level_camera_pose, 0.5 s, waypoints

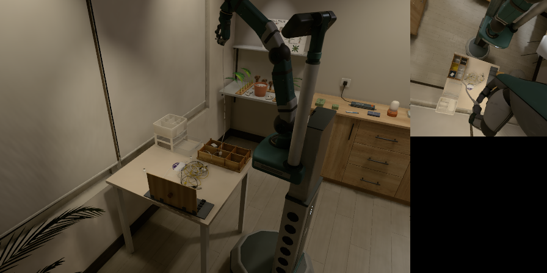R 61 302 1528, -50 58 64, 25 81 -54, 1, tips 18 34 107, 18 56 108, 6 45 63. Base. Camera 1151, 0 51 86, 100 0 0
R515576632450558564525581446001t500500500i500500500m500500500 B500500500

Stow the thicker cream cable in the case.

R507585646456562564526578443000t500507496i501492496
